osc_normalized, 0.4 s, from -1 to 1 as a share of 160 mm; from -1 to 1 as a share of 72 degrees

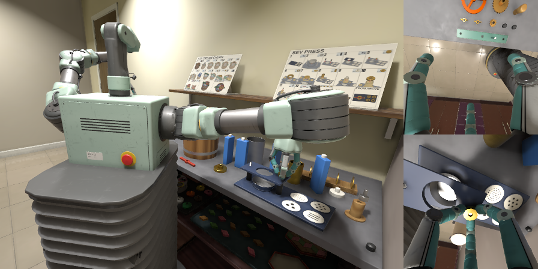R 98 -560 899, 0 0 -100, -74 -68 0, 22, tips 0 -19 146, 16 9 146, -17 9 147. L 559 291 1095, 0 0 -100, 0 -100 0, 142, tips 0 82 147, 71 -41 147, -71 -41 147. Base. Camera -539 -323 1213, 95 10 -28, 11 -99 4

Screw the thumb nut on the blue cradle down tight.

[-0.002, 0.001, -0.002, 0.003, 0.000, -0.692, 0.90, 0.000, 0.000, 0.000, 0.000, 0.000, 0.000, 0.000, 0.000, 0.000, 0.000, 0.000, 0.000, 0.000, 0.000, 0.000, -1.00, 0.000, 0.000, 0.000, 0.000, 0.000, 0.000, 0.000, 0.000, 0.000, 0.000, 0.000, 0.000]
